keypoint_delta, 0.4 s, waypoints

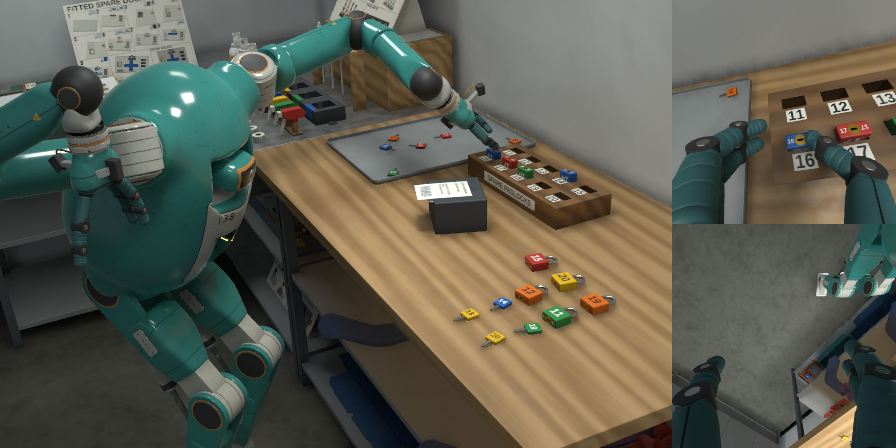R -395 565 1143, 0 100 0, 39 0 92, 126, tips 0 -75 146, 12 74 147, -12 74 147. L 306 726 1854, 64 71 30, 23 19 -95, 43, tips 0 32 145, 12 -26 146, -12 -30 147. Base. Camera 818, -3 45 89, 100 8 0

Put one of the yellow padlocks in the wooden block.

R500500500 L506484673474522475482525486t500500500i500497500m500499500
